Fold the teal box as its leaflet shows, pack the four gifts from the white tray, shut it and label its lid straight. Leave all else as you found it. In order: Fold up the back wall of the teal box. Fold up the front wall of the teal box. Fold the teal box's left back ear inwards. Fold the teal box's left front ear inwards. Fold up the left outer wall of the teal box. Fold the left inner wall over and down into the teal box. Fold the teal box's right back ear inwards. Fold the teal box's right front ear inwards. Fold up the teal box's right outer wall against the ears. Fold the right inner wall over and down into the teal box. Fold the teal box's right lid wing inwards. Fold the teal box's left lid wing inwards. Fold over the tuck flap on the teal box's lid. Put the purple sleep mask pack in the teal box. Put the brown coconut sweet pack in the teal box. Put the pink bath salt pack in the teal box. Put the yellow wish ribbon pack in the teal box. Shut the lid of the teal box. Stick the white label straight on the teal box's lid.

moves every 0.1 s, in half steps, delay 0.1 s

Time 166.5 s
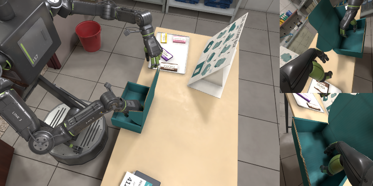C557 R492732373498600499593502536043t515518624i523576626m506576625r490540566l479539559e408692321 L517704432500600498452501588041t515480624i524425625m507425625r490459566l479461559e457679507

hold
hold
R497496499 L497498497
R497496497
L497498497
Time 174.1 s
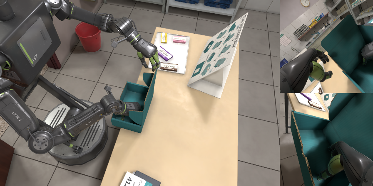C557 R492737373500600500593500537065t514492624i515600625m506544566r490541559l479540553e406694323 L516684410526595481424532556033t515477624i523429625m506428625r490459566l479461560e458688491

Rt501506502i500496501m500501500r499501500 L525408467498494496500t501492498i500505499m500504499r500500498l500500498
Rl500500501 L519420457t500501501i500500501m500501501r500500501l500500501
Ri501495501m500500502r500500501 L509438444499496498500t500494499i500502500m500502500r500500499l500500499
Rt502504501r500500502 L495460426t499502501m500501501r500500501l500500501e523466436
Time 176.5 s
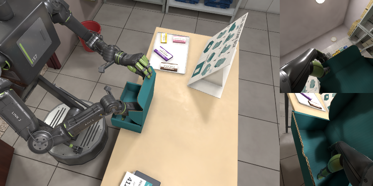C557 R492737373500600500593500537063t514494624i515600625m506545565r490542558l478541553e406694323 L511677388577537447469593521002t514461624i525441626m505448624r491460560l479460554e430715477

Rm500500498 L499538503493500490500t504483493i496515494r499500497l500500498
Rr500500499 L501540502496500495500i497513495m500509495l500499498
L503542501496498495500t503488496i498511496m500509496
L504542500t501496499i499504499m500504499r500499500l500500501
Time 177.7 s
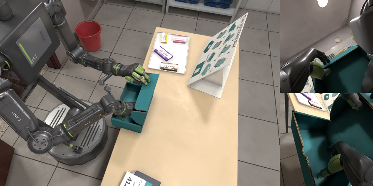C557 R492737373499600500593501537064t514494625i515602625m506545564r490543557l478542552e407694323 L509694389580537453468593519024t515470624i524433626m506429626r491460560l478460555e410722466

Rt501507501i500492502 L510528498505500511500m500499497r499500504
Rt501505501i500494502l501500500 L510528498505500511500t500505500i500496499m500501497r499500504l500500502
Rt502503501i501496502m500500502r500500501l501499501 L510526498505500511500t500504500i500497500m500503498r500500502
Rt502502501i501497501m500499503r500499503l501499503 L512524497505500511500t500506500i500496500m500503498r500500502l500500502
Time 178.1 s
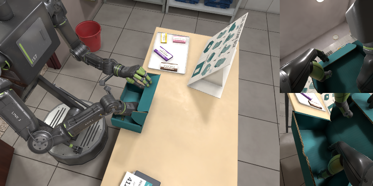C557 R492737373499600500593501537064t514494625i514601625m506545563r490543557l478541551e407694323 L510698389578543454463590522038t515477624i524427625m506421625r490460565l478460557e414721470

Rm500499504r500499503 L514524496504500509500t500505500i500497500
Rt501505501i501494502r500499503l500499502 L516522497506498508500m500505499
Rt501510502i501490503m501500500r499500500l500501500 L516520497507498510500m500507500l501500501
Rm500501498r499501498l500501498 Lm500507500
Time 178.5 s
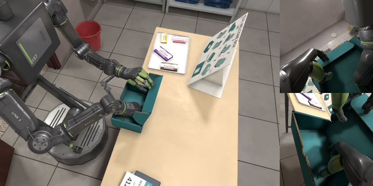C557 R492737373499600500593501537064t514494625i515601625m506544567r490541560l478540554e407694323 L512701388576548456459588525044t515482624i524424625m506421624r490460566l478460559e418720472

Rm500500497 L508508499m500507500
Rt501509502i500492502m500501497r500501497 Ll500501501
Rt501508502l500500499 Lm500504501
Ri500493502 L503504501
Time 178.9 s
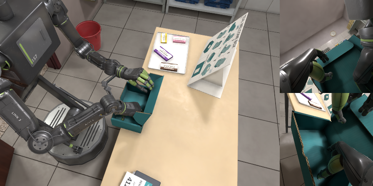C557 R492737373500600500593500537064t514494625i514600626m507545563r490543557l478541552e406694323 L512702388575549456458587525042t515482624i524424625m507425624r490460566l479461560e418720472

Rt502509502i501492502 L491490504502500506500
Rt502510502i501491502 L477474508504500509500
L472462510505500511500m499501500
L472460510506500513500m499500500
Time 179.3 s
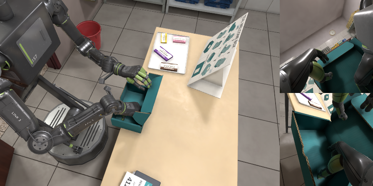C557 R492737373500600500593500537064t514494625i514601625m507545563r490543556l478541551e406694323 L508697390573554457454584527041t515482624i524424625m507428625r490460566l478461560e422718478

Rt501509502i501491502 L479456507508500514500m499499500
Rt501507501i501493502 L488456503510500518500m500498501e559472512
Rt502505501i501494501 L496452500511500521500m500498501
Rt501504501i500495501m500499501r500500501l501500501 L500448500514500522500m500498500
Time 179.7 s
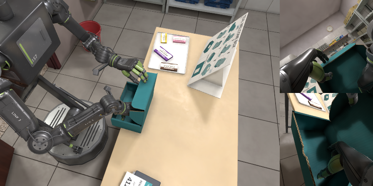C557 R492737373499600500593501537064t514494625i515600625m507545563r490543556l478541551e406694323 L504688391565565462443576532042t515482624i524424625m506426626r490460566l478461560e434712480

Rt501505501m500499502 L481438506514500522500
Rr500499502 L457432512512500519500
Ri501497501m500500502l500499501 L461452510507500512500
L485480504
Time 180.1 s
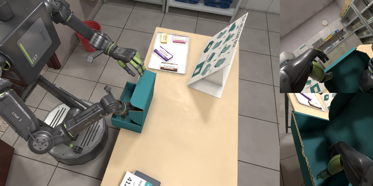C557 R492737373500600500593500537064t514493624i514599626m507544565r490542558l478541553e406694323 L498676393556576467434565538043t515482624i524424625m506425625r490460566l478461560e444706475

L498496501501500502500
Rt501504501i501498501m500500501r500500501l501500501
Rm500500502
Rr500500502l501500502 Lt500502501i500497501m500502499
Lt500510501i498488502m499516490
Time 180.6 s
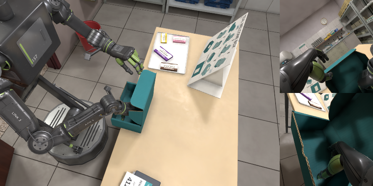C557 R492737373500600500593500537064t514493624i515601625m507544568r490542560l479540554e406694323 L497675393555577468434564539044t515483625i524424625m506425625r490460566l478461560e445706474

Rm500500501 Lt500520501i495478501m499526475
Lt500525498i493477498m500527460
Lt500520497i494483496m502516465
L500500500m501505477
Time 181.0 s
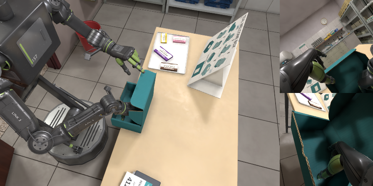C557 R492737373500600500593500537064t514493624i515601625m507544568r490542561l479540555e406694323 L497675393555577468434564539065t515507624i517399625m506456585r490460566l478461560e445706474

Lm500502492
Lm500500495
hold
hold
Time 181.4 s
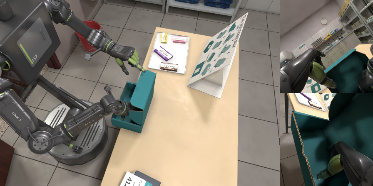C557 R492737373500600500593500537064t514493624i515601625m507544568r490542561l479540555e406694323 L497675393555577468434564539070t515512623i516397625m506457575r490460566l478461560e445706474

Rt501503501i500497501
R489516500500506500500t501502501i500498501m500500501r500499501l500500501 L503498512
R483502505502518495500t501500500i501500500m500499503r500500502l500500502 L508498534
R485492511502528490500t502497499i500502499m500499505r500500502l500500503 L509498551
R495484513503530486500t503496499i500504499m500500505r500500502l500500502 L507498556e495492559
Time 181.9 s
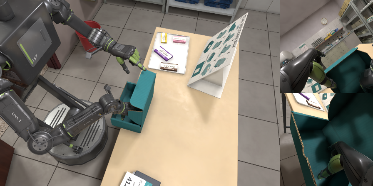C557 R491737374502600501596498529063t512493624i515599626m507543570r490541562l479540556e404697323 L499676398555577468434564539070t515512623i516397625m506457575r490460566l478461560e444706480

R507482512504528483500t503496499r500500502l500500502 L504496555
R520488507504524485500t501498500r500500502 L506498554
R532494499502516490500l500499501 L508500553
R542496491500508496500r500499501 L509500553
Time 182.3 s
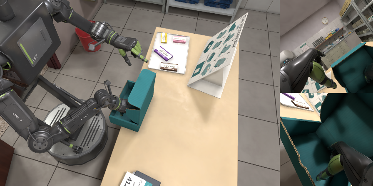C557 R494734376512599502599488510069t515489623i515603625m507544575r490541565l478540559e403700328 L501675410555577467434564538071t515512623i516397625m506457575r490460566l478461560e442704493

R548496484r500499501e532482508 L509502551
R548498484e531478506 L507504547
R548496484 L505508543503500501500t500483502i499512501
R548496484 L505512541506500504500
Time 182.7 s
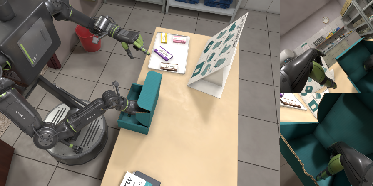C557 R505734373513599502599487508069t515489624i515603625m507544575r490540566l478539559e410696330 L503676421555577468434564538070t515511623i516397625m506457575r490460566l478461560e438701504

R547496482 L503516538509500507500t500486501i500512500
R547498482 L504520535512500512500t500498500i500501500
R534476494497500499500 L504524531514500513500t501490500i501510500m500500498r500500498l501499498
R513438510492500501500 L503528527514500513500t500495500i500504500m500500499r500500499l501500500
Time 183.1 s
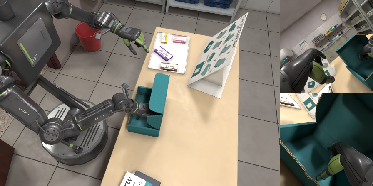C557 R515734369513599501599487508069t515489624i515603625m507544575r490540566l478539559e417692333 L504681430550583473429556543048t515496625i515409626m506457574r490460566l478461560e437697512

R494414518489502505500 L500530526514500513500t500488500i500511500m500500498r500500498l500500498
R486412517487502506500 L500530526514500513500t500504500i500497500m500500501r500500501l500500501
R468430501491502504500 L502530525514500513500i500496500
R446458475 L504530524514500513500
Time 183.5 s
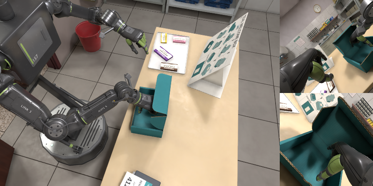C557 R514717373510599493599490508069t515489624i515603625m507544575r490540566l478539559e421686332 L505688436541589482424544548038t515489625i515416626m506457573r490460565l479461559e437693517

R430478454t500515501i500488501e457504440 L501532523514500513500
R427484446 L501530522514500513500
R435480445503492497500t500512500i500488500 L501530523516500513500
R450476445506482489500t500510499i500490499 L502532525514500513500
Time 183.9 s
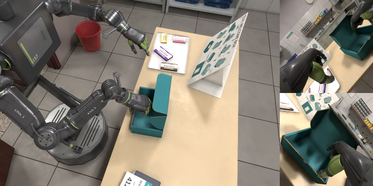C557 R500712363510599493599490508050t515503625i515592626m507544575r490540566l478539559e410687319 L505696442531595492421531552045t515494625i515412626m506457574r490460566l479461560e437690519

R462472447510476483500t500512500i500489500 L503532527514500513500
R468468446512474482500t500512500i500488500 L502532525515500515500
R472466445513474479500t500505500i500496500m500500499l501500500 L504532524514500513500
R475466446513476479500t500502500i500496500m499500500 L504532524514500513500
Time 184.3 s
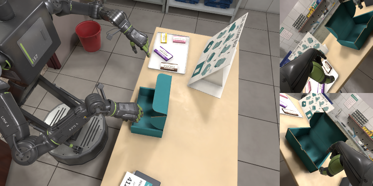C557 R493705352523597503594477524031t515515624i515578625m507544575r490540566l478539559e394685306 L506703448521598503418516555045t515494625i515412626m506457574r490460566l479461560e438688521

R475466446511476480500t500502500 L502532525514500513500
R475466447511474480500t500503500i500494500m500500499 L503530527514500513500
R482474458511480485500t500502500i500499500m501500500 L501524522511500511500
R491486478 L499510509
